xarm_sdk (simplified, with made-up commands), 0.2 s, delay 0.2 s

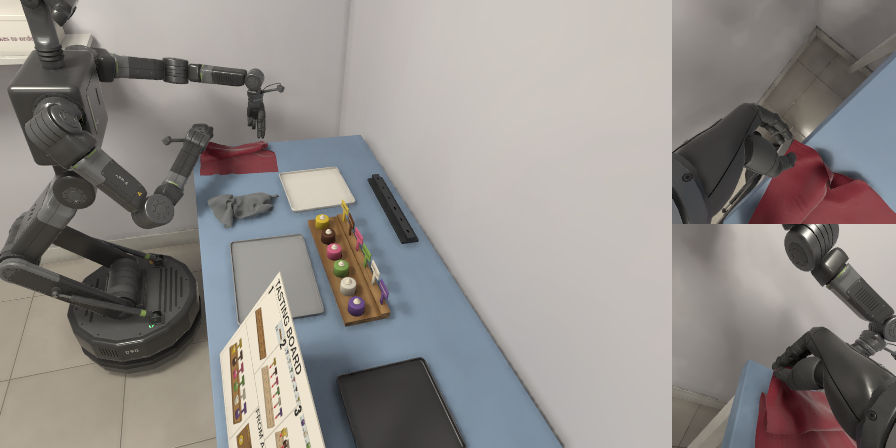R 366 161 869, 5 48 -88, 10 87 48, 0, tips 17 43 124, 24 49 125, 6 47 125, -10 43 56, -22 42 51. L 605 241 846, -12 -63 -76, -15 -75 65, 20, tips 15 -29 124, 24 -64 125, 6 -64 125, -10 -41 66, -21 -39 59. Base. Camera 427 -1374 1770, 24 72 -66, 96 -26 7
right.set_servo_cartesian([365.8, 161.0, 868.6, 151.3, -0.2, 173.7])
right.set_gripper_position(0)
right.move_thumb(16.9, 43.3, 124.2)
right.move_index(24.5, 49.4, 125.5)
right.move_middle(6.0, 47.0, 125.3)
right.move_ring(-9.9, 42.6, 56.0)
right.move_little(-21.7, 41.6, 50.9)
left.set_servo_cartesian([605.3, 240.8, 846.3, 139.8, -0.2, -11.0])
left.set_gripper_position(177)
left.move_thumb(15.3, -29.0, 124.3)
left.move_index(23.5, -63.7, 125.4)
left.move_middle(6.3, -64.3, 124.9)
left.move_ring(-9.9, -40.6, 65.7)
left.move_little(-21.1, -39.4, 59.1)
base.move(0.0, 0.0, 0.0)

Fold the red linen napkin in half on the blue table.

right.set_servo_cartesian([365.8, 161.0, 868.6, 151.2, -0.2, 173.8])
right.set_gripper_position(1)
right.move_thumb(19.5, 76.5, 105.3)
right.move_index(17.3, 30.8, 116.2)
right.move_middle(4.2, 31.6, 115.1)
right.move_ring(-10.3, 42.3, 56.2)
right.move_little(-21.2, 41.3, 51.1)
left.set_servo_cartesian([600.7, 237.9, 832.1, 139.8, -0.1, -8.8])
left.set_gripper_position(51)
left.move_thumb(15.9, -36.9, 122.4)
left.move_index(23.1, -60.2, 124.2)
left.move_middle(6.3, -61.1, 123.9)
left.move_ring(-9.9, -40.6, 65.1)
left.move_little(-20.8, -39.4, 59.2)
